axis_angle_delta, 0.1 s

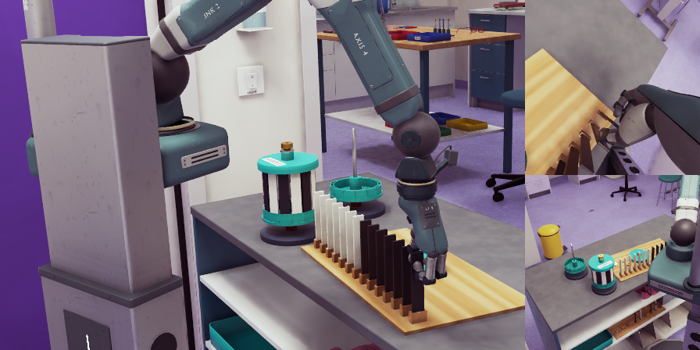R 229 -434 115, 29 52 -80, -39 -70 -60, 12, tips 17 36 124, 23 62 95, 4 64 100. Base. Camera -900 -1119 628, 71 65 -25, 66 -75 -6

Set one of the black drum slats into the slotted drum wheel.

position: 0.0 0.0 0.0; gripper: 0.3; thumb: 0.2 0.7 -0.1; index: 0.0 -0.2 0.1; middle: 0.0 -0.2 0.1
base: 0.0 0.0 0.0
